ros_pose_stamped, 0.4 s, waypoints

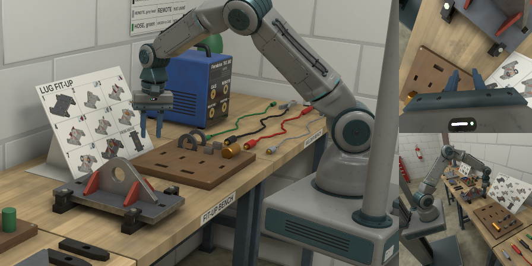R 613 103 974, 0 0 -100, 66 75 0, 32. Base. Camera -546 1505 1524, 55 -78 -29, -80 -59 6
pose: {position: {x: 0.6131, y: 0.1033, z: 0.9738}, orientation: {x: 0.356, y: 0.935, z: 0.001, w: 0.001}}
gripper: {position: 0.0322}
base: {forward: 0.0000, left: 0.0000, turn_left: 0.000}

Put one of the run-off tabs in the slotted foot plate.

pose: {position: {x: 0.6138, y: -0.0410, z: 0.9740}, orientation: {x: 0.151, y: 0.988, z: 0.003, w: 0.001}}
gripper: {position: 0.0352}
